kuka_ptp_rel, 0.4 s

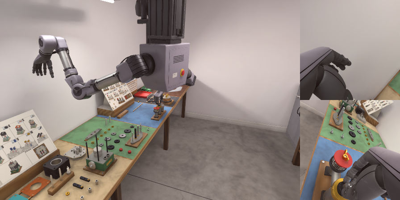R joints -4 52 86 89 -80 -88, 356 -478 951, 0 0 -100, 18 98 0, 9, tips 14 33 125, 21 57 126, 5 58 125, -11 40 66, -27 37 59. L joints 56 27 95 28 -114 3, 593 424 1370, 0 0 -100, -100 0 0, 96, tips 15 12 123, 26 -105 124, 5 -106 125, -16 -106 122, -40 -102 103. Torso joints 789. Base. Camera -585 944 1618, 56 -75 -35, -80 -60 0

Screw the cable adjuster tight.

R: PTP_REL {A1 -4.75, A2 2.04, A3 4.16, A4 0.98, A5 9.63, A6 9.53}
R: GRIP(0.0)
R: SET_thumb({thumb_x 1.7, thumb_y 15.6, thumb_z -5.0})
R: SET_index({index_x 0.1, index_y -6.1, index_z -2.5})
R: SET_middle({middle_x 0.0, middle_y -3.4, middle_z -2.7})
R: SET_ring({ring_x 0.1, ring_y 0.0, ring_z -2.0})
R: SET_little({little_x 0.4, little_y -0.4, little_z -1.6})
L: PTP_REL {A1 0.04, A2 0.04, A3 -0.06, A4 0.00, A5 0.01, A6 -0.06}
